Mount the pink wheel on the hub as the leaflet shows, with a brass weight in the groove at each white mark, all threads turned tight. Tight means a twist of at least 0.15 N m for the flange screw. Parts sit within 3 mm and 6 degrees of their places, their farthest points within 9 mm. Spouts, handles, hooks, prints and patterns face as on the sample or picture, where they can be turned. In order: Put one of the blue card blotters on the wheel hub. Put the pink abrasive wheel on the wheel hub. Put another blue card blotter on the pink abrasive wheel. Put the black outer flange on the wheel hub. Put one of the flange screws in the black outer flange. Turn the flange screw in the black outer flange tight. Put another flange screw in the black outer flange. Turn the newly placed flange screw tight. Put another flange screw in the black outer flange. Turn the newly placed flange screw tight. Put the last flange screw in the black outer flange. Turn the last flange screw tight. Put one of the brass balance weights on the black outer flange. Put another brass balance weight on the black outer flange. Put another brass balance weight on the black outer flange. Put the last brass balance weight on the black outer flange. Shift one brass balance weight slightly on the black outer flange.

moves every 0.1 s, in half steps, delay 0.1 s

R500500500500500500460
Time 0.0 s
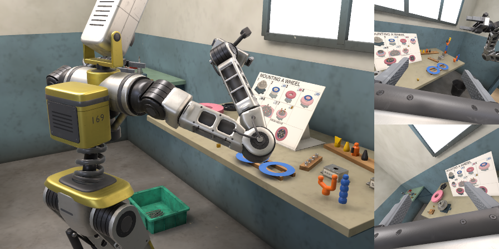C517 R543540595529507595585544471110e548591501 L453566655597507475475504403110e376622637

R504508499498500500460
R510520498494502501460
R521542495488506504470
R533566491481508505500
R545590489473510506500
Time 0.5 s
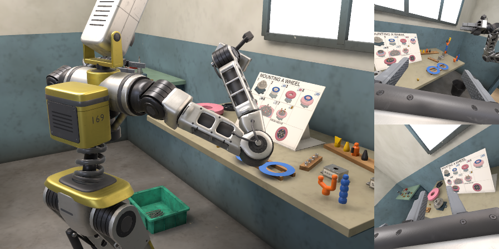C517 R546547594532514594583543465040e547594500 L453566655597507475475504403110e376622637

R552604486469514509500
R556612483467514509500
R556614483467514509500
R556614483467514509500
R554612483467514509500
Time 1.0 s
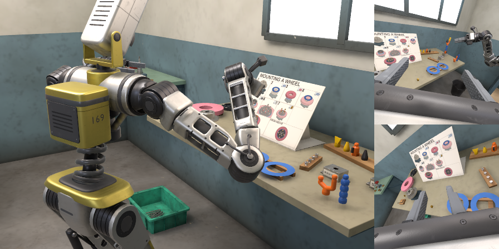C517 R561576590540542581575537444040e540602494 L453566655597507475475504403110e376622637

R554612481465514510500
R554612481465514510500
R556610481467514507500
R555610479467514507500
R553608479467514509500
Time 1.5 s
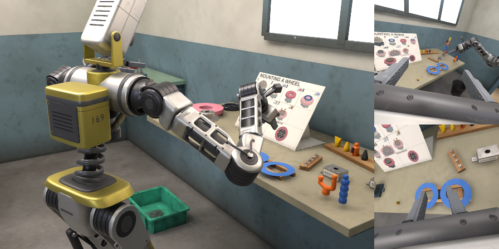C517 R576607585544568558564522426040e538602491 L453566655597507475475504403110e376622637

R553608479467514509500
R550600480469514507500
R544588483473512506500
R534566487479510505500
R521542491486506504500
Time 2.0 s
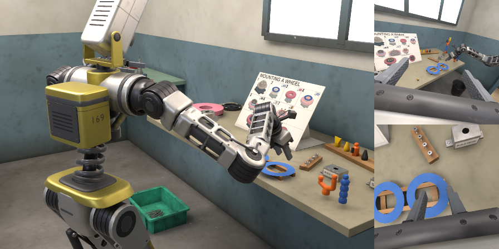C517 R589634580543585531553503415040e540603496 L453566655597507475475504403110e376622637

R512522496494502503500
R504508497498500500500
hold
hold
R500500500
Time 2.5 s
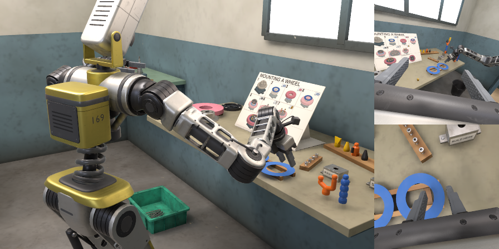C517 R591638579543587526552500414040e541604499 L453566655597507475475504403110e376622637

R500506502
R502514502
R502526502
R502536500498498500500
R500534502
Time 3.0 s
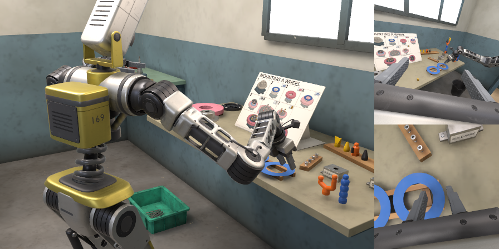C517 R592641579543586526551500414040e540605499 L453566655597507475475504403110e376622637

R500526502
R500518500
R500514500
R500510500
R500506500
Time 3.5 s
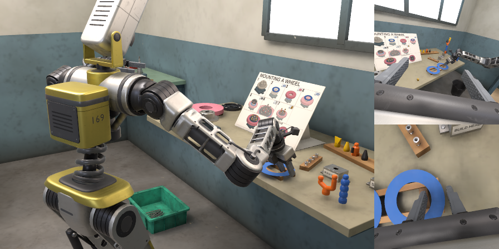C517 R592648579543587526552500415040e539608500 L453566655597507475475504403110e376622637

hold
hold
hold
R500500500500500500485
hold
hold
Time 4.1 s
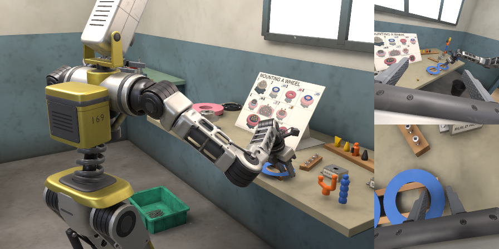C517 R592649579543587526552500415038e539608500 L453566655597507475475504403110e376622637

hold
R500498500
R500492500
R496480503500498500500
R489466506500494500500
R474454512500490500500
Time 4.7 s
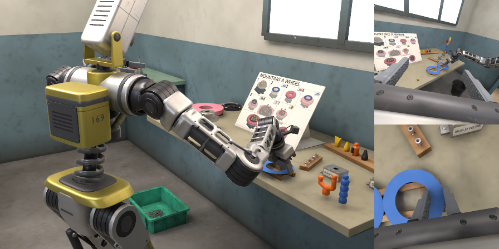C517 R591647580542587526553500415028e539607500 L453566655597507475475504403110e376622637

R453444522502486500500
R432446531500482500500
R415452538500480500500
R406458543500478500500
R402460546500476502500
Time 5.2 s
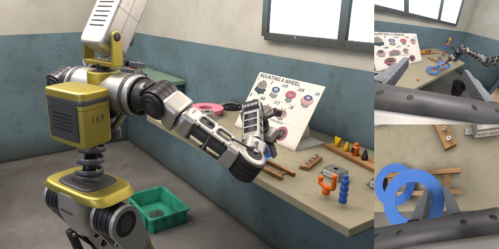C517 R574632587538586533566500425028e541605500 L453566655597507475475504403110e376622637

R400460546500476502500
R400462546500476500500
R400462546500476500500
R402462546500476502500e512496567
R407464543500478502500e522476563
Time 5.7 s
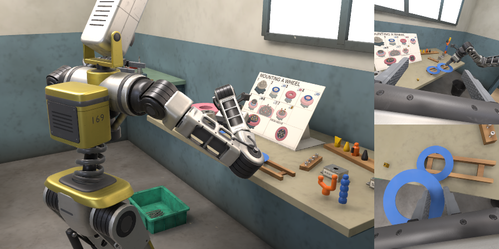C517 R550622599531586540580500440028e543608514 L453566655597507475475504403110e376622637

R417466537500480500500e521468559
R434474529500484500500e516472550
R456484519500490502500e509480533
R477492510500494502500e505490517
Re503496504
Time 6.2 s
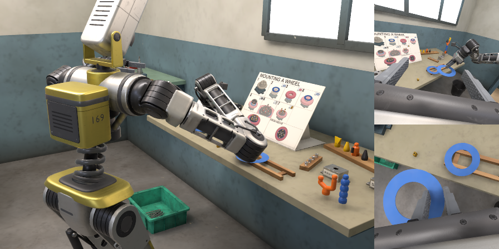C517 R529614608523587544589500454028e547601528 L453566655597507475475504403110e376622637

R498500500
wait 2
B501500502
B505500510
B511500521
B517501532
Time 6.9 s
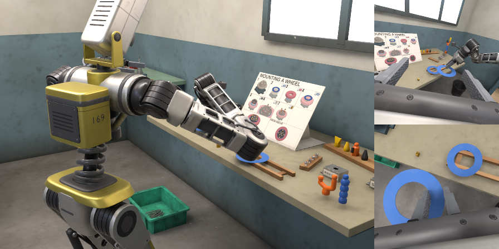C517 R528614610522586545589500455028e548601531 L452565656597507476476504403110e375622637

B523501542
R498500502 L498500502 B528501551
B531501559
B535502566
R498500502 L498500498 B538503571
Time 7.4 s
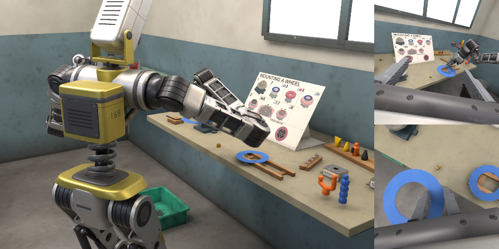C517 R523614637514587548596500471028e556601562 L440566669599507493493504400110e368622637

L498502500 B540503575
B541503577
B541503578
B541503578
B540503576
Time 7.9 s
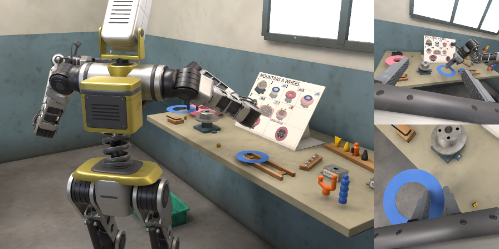C517 R507614675502587550600500496028e557601616 L418566685598507518518504402110e355622635

B538503572
B534502566
B531502559
B527501551
B523501542
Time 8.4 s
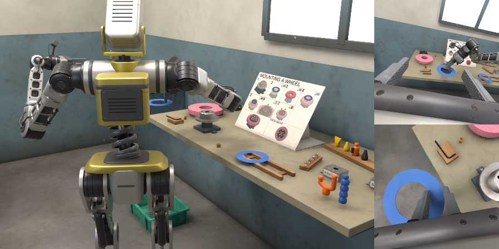C517 R480614709488587549597500523028e544601665 L391566694589507544544503410110e345622629

R502500498 L502498500 B517500533
L502498500 B511500522
B506500511
R504498499 L502500500 B505500500
B512500491
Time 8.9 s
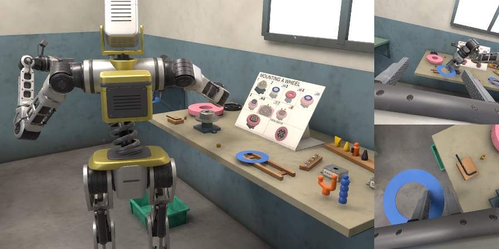C517 R464614722482587547593500536028e535601683 L378566697583507555555503417110e341622627

B525500482
B538499474
L501502506 B548498466
R502502502 B556498461
B561498457
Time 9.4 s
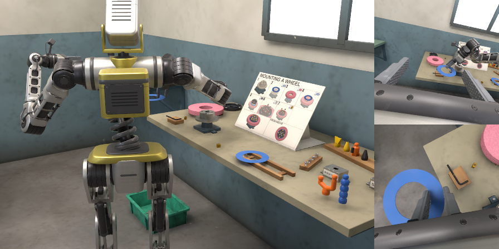C517 R470614735486586548596500528028e539601691 L383566716587507549549504413110e340622650

B564498456
L500500502 B563497455
B560497457
B555498461
B548499467
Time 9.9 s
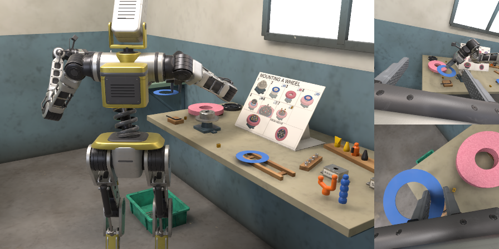C517 R487614763494587550599500512028e548601707 L398566759594507534534503406110e345622700

B538499473
B526499481
B513500490
R498498498 L497498494 B503500495
B499500491
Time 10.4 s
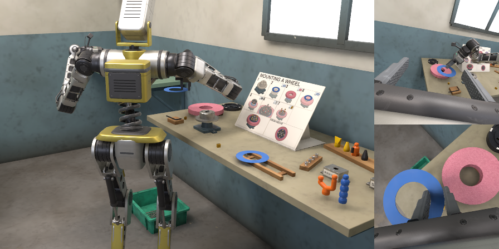C517 R498614777498587550600500503028e553601716 L409566781597507525525503403110e351622727

L500500498 B499500480
B500500469
L502500502 B500500459
R502500498 B499500450
L502500500 B499500442
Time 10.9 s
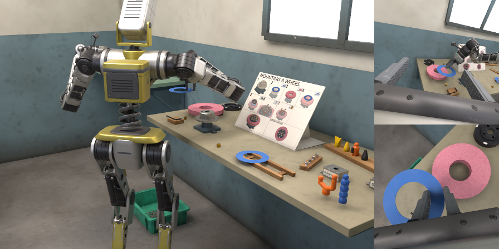C517 R507614771503587550600500494028e556601706 L418566783598507517516503401110e356622734

B498500435
R500500500 B498500430
B498500426
B498501423
B498501421
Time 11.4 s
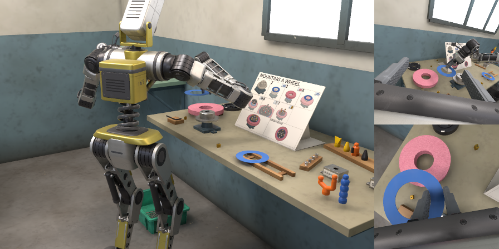C517 R526614753514587548596500473028e560601675 L443566784600507494494504400110e373622753

L500500500 B498500421
B498500422
B499500425
B499500430
R500500500 B498500436
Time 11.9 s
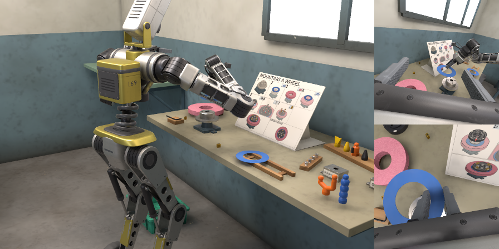C517 R547614720528586541582500443028e555601639 L477566777592507463462504407110e399622769

B498500442
B499500450
R500500502 L498500502 B499500460
B499500470
B499500480
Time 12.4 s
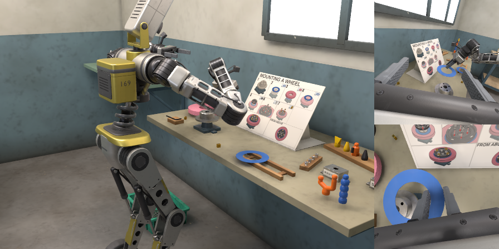C517 R554614697536587535569500427028e545601616 L498566767583507444444503417110e419622775

R498500502 L498500500 B500500490
hold
hold
hold
hold
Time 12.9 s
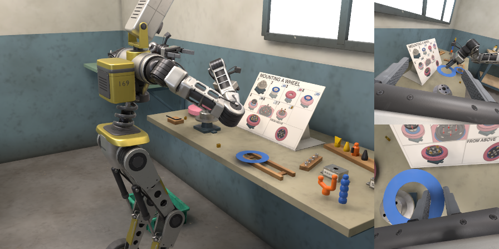C517 R554614693538587533566500425028e543601612 L501566765581507441441504419110e422622775

hold
R491504509500498500500e506492501
R479510521500494500500e509488509
R461520538500486500500
R446530553500482500500
R439534560500480500500
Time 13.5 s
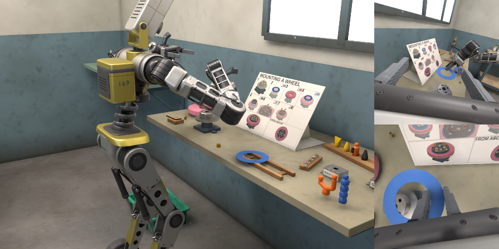C517 R550616698536587535570500428028e544600615 L501566765581507441441504419110e422622775

R441532560500480500500
R454524546500484500500
R472514527500490500500
R488508512
R496502503
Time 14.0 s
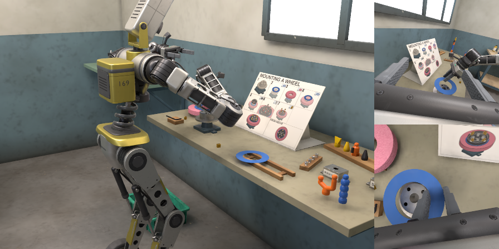C517 R537623710531587539579500439028e542606627 L501566765581507441441504419110e422622775

hold
hold
R500504502
R501508504
R501510504
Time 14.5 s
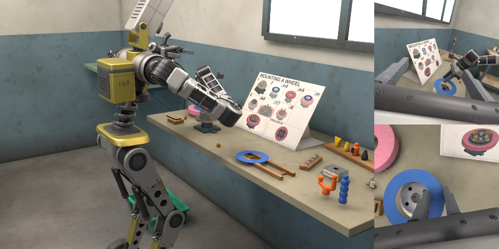C517 R536624711530587540580500440028e542606628 L501566765581507441441504419110e422622775

R501512504500500498500
R500514502
R502510502
R502506500
R500504500
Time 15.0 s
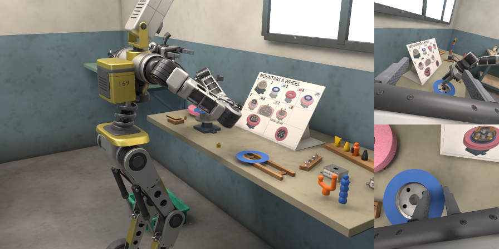C517 R536627712531586540580499440028e541607627 L501566765581507441441504419110e422622775

hold
hold
hold
R500500500500500500508
hold
hold
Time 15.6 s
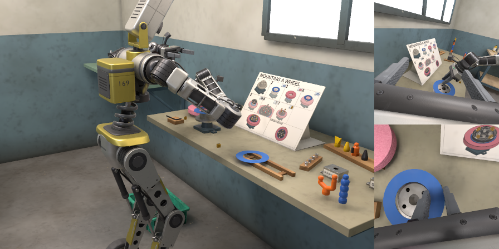C517 R536628712531586540580499440036e541608627 L501566765581507441441504419110e422622775

hold
hold
hold
R500494500 L501510506499494504460
R501488504 L504526515498484510460
R503486518 L509548529497470523460
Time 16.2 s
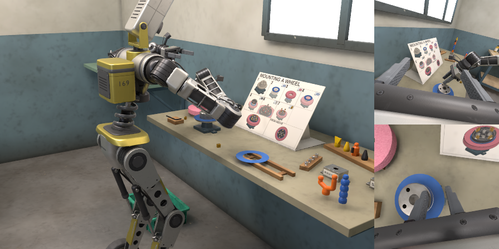C517 R536627712531586540580499440036e541608627 L501567766582509444444502417089e422622775

R510486537 L511568543495458531460
R516494566 L513588555492448540460e448504488
R522504592500502500500 L512600563491442544464e454500491
R527514609 L510604565493438546500e465494497
R529520619 L506604564493438548500e483492505
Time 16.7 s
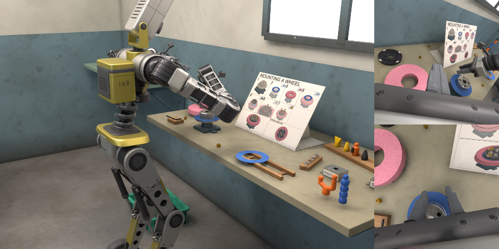C517 R541626729531587539579499439036e542606641 L504589779591537483488484402000e409623773

R529522623502502502500 L504604562491436548500e504492510
R529522623 L502602562491436546500e525494514
R527518611 L498602563493436546500e541498514
R523516594 L497600559493438546500e553496514
R516512566 L498588551492444542500e549480527
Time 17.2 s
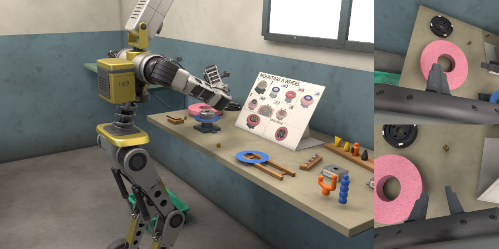C517 R548631760530587539579500438036e536601666 L505618796563573526551486415000e412621775

R510508541502502500500 L497574543494452537500e538466539
R505504519 L495552531496466527500e526466534
L497530517498478514500e514476522
R500500500 L497514507499490506500
hold
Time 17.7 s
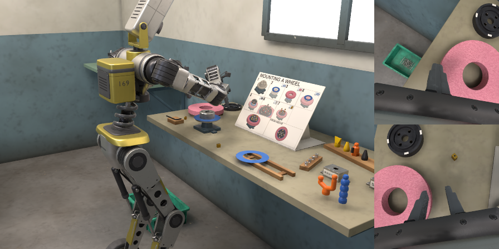C517 R550633768531587539578500438036e532597675 L504633804531586540579500438000e421615782

hold
hold
R500504502500500500464 L502506502e497496505
R501510504 L503514504e493490507
R501520508e499494504 L501524508e487488508
R503528508e503490504 L502534510e486496504
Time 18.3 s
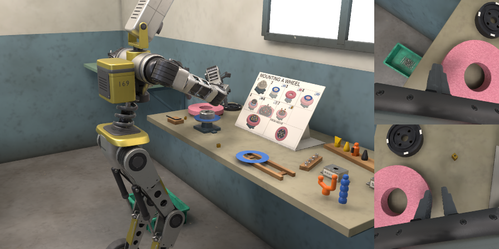C517 R550634768531587539578500438006e531597675 L504634805531587539579500438000e420614783

R503536508 L503542506
R503540506500498500500 L503542504
R499540504 L502536500
R494534503 L504526497
R494522503 L503516495
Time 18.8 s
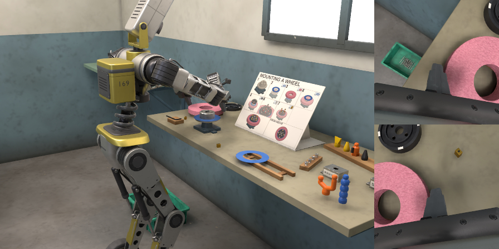C517 R551642770531587540579500438000e530598676 L505644806531587539578500438000e418614783

R496510503 L503508495
R498504502
L502500500
R500500500
hold
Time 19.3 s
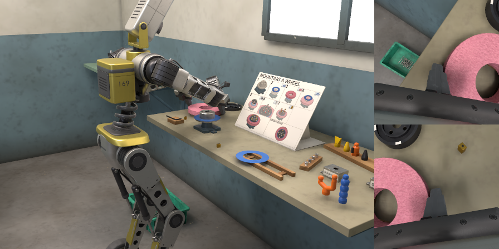C517 R550647771531587540579500438000e529599677 L506647806531587539578500438000e418615782

hold
R498500502 L502500498
R494500503 L504500497498502498500
R493500505500500502500 L507500495
R489500508 L509500493498502498500
R487500510502498502500 L511500490
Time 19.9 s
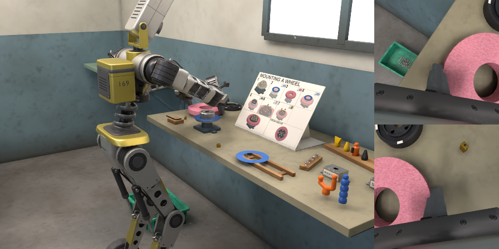C517 R549647771530587539579501438000e528599677 L507647805532587538578499437000e419615782

R484500513505496503500 L514500488497504496500
R480500515 L518500485
R478500516 L520500483495504495500
Re497494507
hold
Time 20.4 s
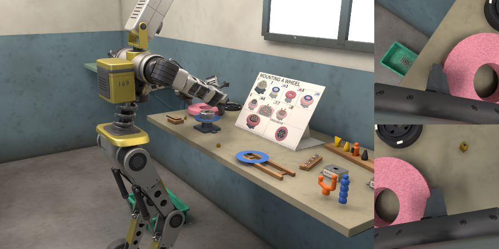C517 R549647771531587539579500438000e528599678 L507647805531587539578500438000e419616782

R478500516505496505500
hold
R478498516
R478494516 L520496483
R478488516 L520490483
R478476514 L521478480
R479460511 L521462479497508492500
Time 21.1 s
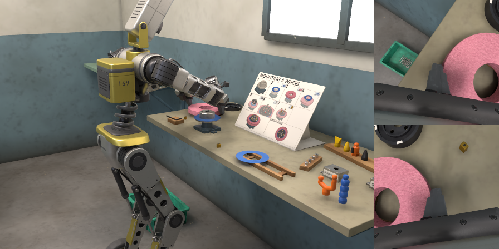C517 R549647771531587539579500438000e529598678 L507647805530587538578500438000e420615782

R480438503507498505500 L522442472
R481428493507500505500 L525430466496508490500
R485428480507500503500 L531430453496510490500e529480516
R491434467507502503500 L537436440497512492500e534470523
R495444454507502505500 L541446429497512492500e540466522
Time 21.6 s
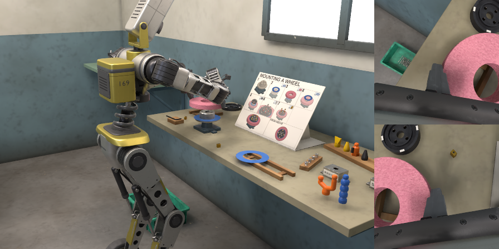C517 R550636767531587538577500436000e534595673 L509636802531587537577499436000e424612785

R498454446507502505500 L546456418497512492500e543468518
R500468437507502505500 L547468410497512492500e548474511
R502476433507502505500 L550478403497514492500e553478504
R503480431505502503500 L549482401495514493500e559478499
R503480431507502503500 L549482401495514491500e560476497
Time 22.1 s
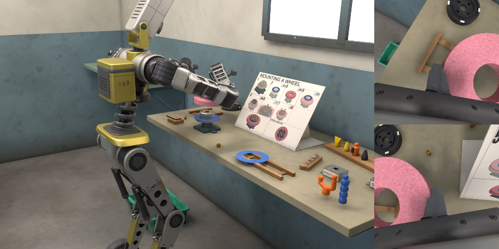C517 R556627749534587536573500432000e543596656 L516627786533587536574500432000e436604789

R503480431507502503500 L549482399497514492500e566474494
R501482431507502505500 L547482400495514493500e567470491
R492482434507502505500 L537482401495514493500e559468491
R478482439507502503500 L522482406495514493500e549466492
R459480446507502503500 L502482411495514493500e536464498
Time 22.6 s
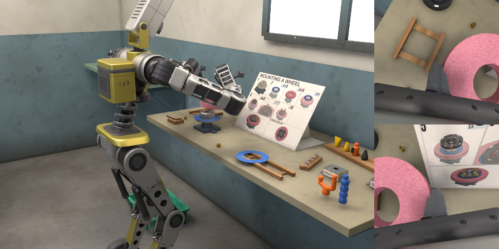C517 R562625723536587533568500426000e547597635 L526625763536587534569500427000e451596788

R442482450507502505500 L484482413495514493500e527466502
R426482457507502505500 L467482420495514493500e519462505
R417482462507500503500 L458482426495514493500e515460506
R421484472509500503500 L461484433495512493500e513464506
R434486480 L471486442495512493500e516472498
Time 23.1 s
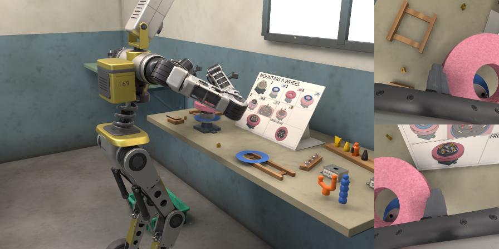C517 R551623705538587531563500422000e546598621 L517623747538587531564500423000e456586789

R450488494507498505500 L484488452e516474498
R460490504 L494490462493510495500e512480498
hold
hold
R481490519 L512490476
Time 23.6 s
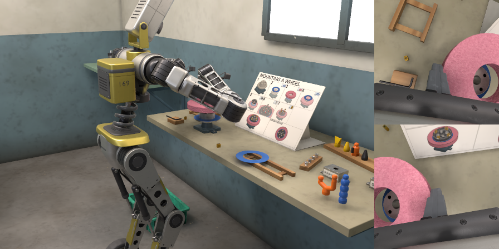C517 R543622698539587530561500421000e545599618 L510622742539587530562500421000e457581790

hold
R481492519
R481494521 L512494476
R481498521 L510498476
R479504520 L510504476
R477508520 L510508474
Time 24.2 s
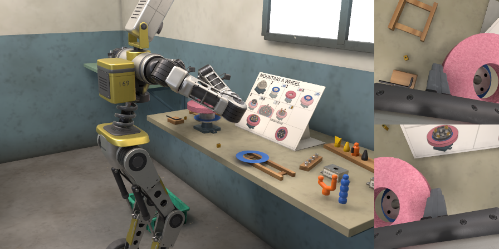C517 R543623698539587529561500421000e545599618 L510623741539587530562500421000e457581790

R479508520 L510508476
R479506520 L510506476
R479504520 L512502476
R481502521 L512500476
R481502521 L512502476
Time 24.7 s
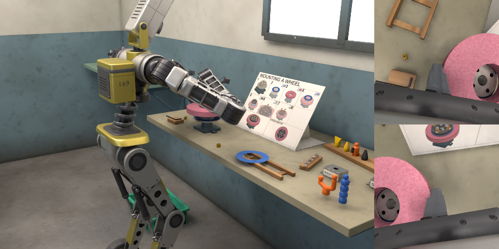C517 R543627698539587530561500421000e544601617 L510628741539587530562500421000e457584790

R481504521 L512504476
R481506519 L512506476
R481506519 L512506476
R479508521 L512508476
R479510521 L512508476
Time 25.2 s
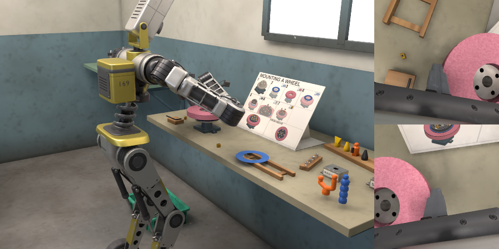C517 R543631698539587530561500421000e543602616 L510631741539587530562500421000e456586789

R479508521 L512508476
R481506521 L512506476
R479504521 L512502476
R479500521 L512500476
R479502520 L512502476
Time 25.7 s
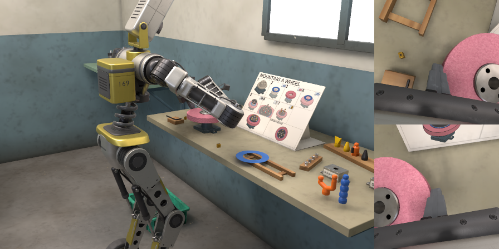C517 R543635698539587530561500421000e542603615 L510635741539587530562500421000e455588789

hold
hold
R482502517 L509502480
R487500510 L506502485
R497498492 L502498500
R508498470505500503500 L499496518
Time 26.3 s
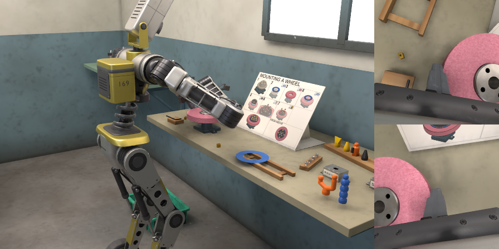C517 R543635698539587531562501421000e542603614 L510635741540587530561499421000e455588789

R523498438500506502500 L507492547
R531500414498508502500 L521490568500502500500e454470527
R532504396497512505500 L537490583500502502500e461466522
R532506384497514505500 L551490593
R532506380497514505500 L558490596500500502500
